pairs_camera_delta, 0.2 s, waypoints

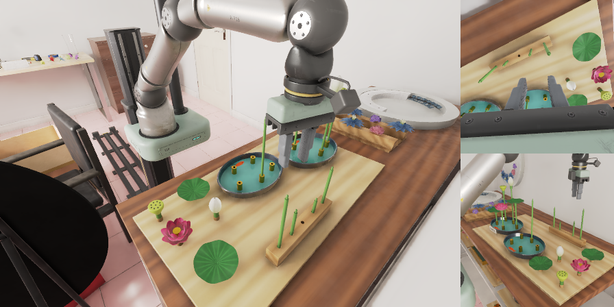R 122 7 434, 2 82 57, -92 24 -31, 34. Camera 532, -3 -82 -56

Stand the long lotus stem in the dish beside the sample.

position x=-9 y=+48 z=-4 rotation rx=-0.5 ry=+2.9 rz=+2.0
